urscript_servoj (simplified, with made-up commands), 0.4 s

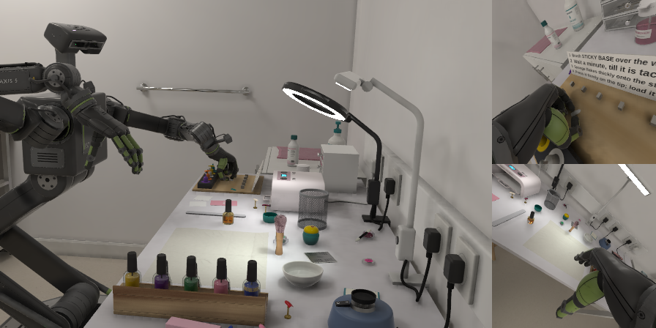R joints 44 120 -33 113 112 -58 6, 342 -478 203, 0 0 -100, 100 0 0, 96, tips 15 -12 123, 21 106 124, 4 106 125, -13 107 122, -28 104 102. L joints 70 40 -74 106 37 -109 117, 525 227 4, 15 -5 -99, -50 -86 -3, 4, tips 18 -33 106, 18 -61 108, 7 -44 74, -10 -40 66, -21 -39 60. Torso joints 238. Base. Camera 741 -1560 455, -9 97 -21, 100 9 3
right: servoj([0.7764, 2.0996, -0.5798, 1.9740, 1.9571, -1.0157, 0.0993])
right: rq_move(0)
right: set_thumb([0.015, -0.012, 0.123])
right: set_index([0.021, 0.106, 0.124])
right: set_middle([0.004, 0.106, 0.125])
right: set_ring([-0.013, 0.107, 0.122])
right: set_little([-0.028, 0.104, 0.102])
left: servoj([1.2190, 0.6956, -1.2963, 1.8506, 0.6506, -1.8971, 2.0449])
left: rq_move(244)
left: set_thumb([0.018, -0.033, 0.106])
left: set_index([0.018, -0.061, 0.108])
left: set_middle([0.007, -0.044, 0.074])
left: set_ring([-0.010, -0.040, 0.066])
left: set_little([-0.021, -0.039, 0.060])
set_torso([0.238])
set_base([0.000, 0.000, 0.0000])

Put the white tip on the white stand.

left: servoj([1.2178, 0.6956, -1.2973, 1.8497, 0.6490, -1.8954, 2.0449])
left: rq_move(255)
left: set_thumb([0.018, -0.037, 0.106])
left: set_index([0.019, -0.054, 0.108])
set_base([0.000, 0.000, -0.0001])
